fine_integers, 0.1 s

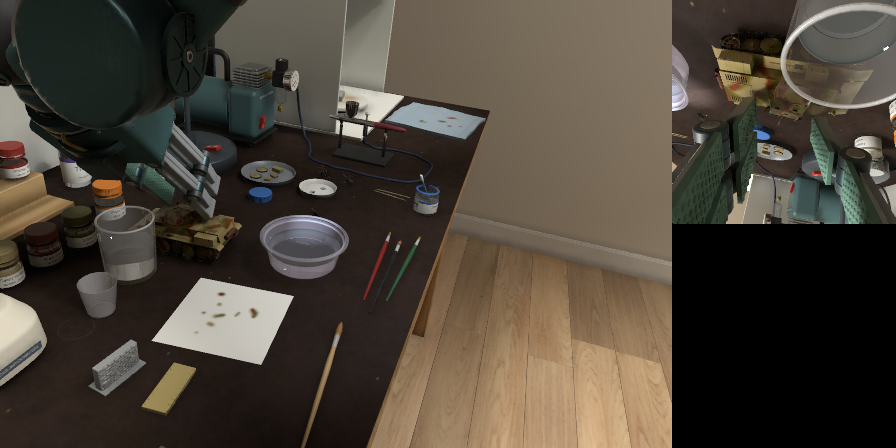R 612 -757 77, -49 -46 -74, 79 -60 -15, 52. Camera 717 -120 389, -41 -77 -48, -90 42 8
61232,-75668,7684,24388,12983,-10280,5180

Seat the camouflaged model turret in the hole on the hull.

61234,-75668,8384,24380,12982,-10280,5181
